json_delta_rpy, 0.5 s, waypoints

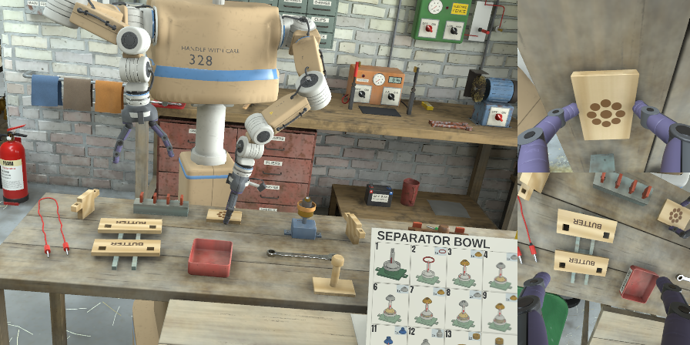R 369 -262 264, 0 10 -99, 0 99 10, 126, tips 0 -74 146, 0 74 147. L 263 13 18, -6 -21 -97, 95 -30 0, 63, tips 0 43 146, 0 -37 146. Base. Camera 1776 -400 812, -88 29 -38, 28 96 9

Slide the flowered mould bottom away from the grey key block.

{"right": {"position": {"x": 0.0, "y": -0.2, "z": 0.0}, "rotation": {"roll": -0.2, "pitch": -0.1, "yaw": 0.0}, "index": {"index_x": 0.0, "index_y": -0.1, "index_z": 0.0}}, "left": {"position": {"x": 17.4, "y": 14.4, "z": -1.3}, "grip": 0.38, "thumb": {"thumb_x": 0.0, "thumb_y": -16.4, "thumb_z": -2.0}, "index": {"index_x": 0.0, "index_y": 23.0, "index_z": -5.0}}, "base": {"forward": 0.4, "left": -0.4, "turn_left": 0.0}}
